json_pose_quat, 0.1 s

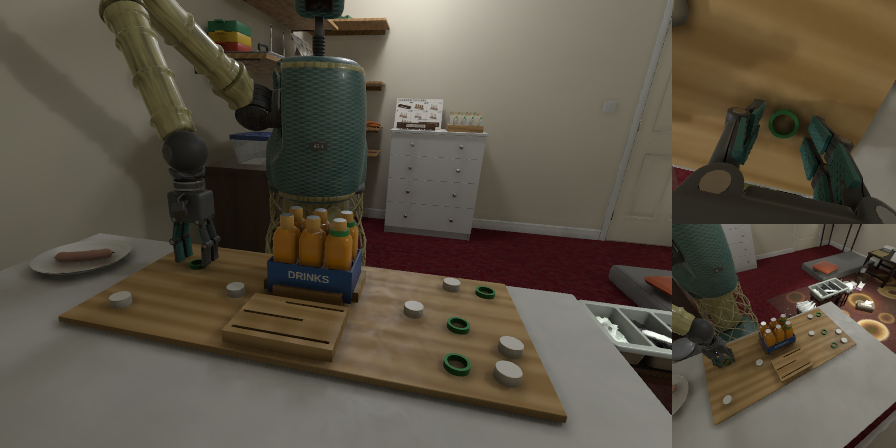R 625 -284 46, 0 0 -100, -29 -96 0, 56. Camera 1374 -22 373, -95 7 -32, 7 100 3
{"arm": {"position": [0.625, -0.284, 0.046], "rotation": [0.001, -0.989, 0.148, -0.001], "gripper": 0.056}}

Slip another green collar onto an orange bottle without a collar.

{"arm": {"position": [0.625, -0.284, 0.036]}}
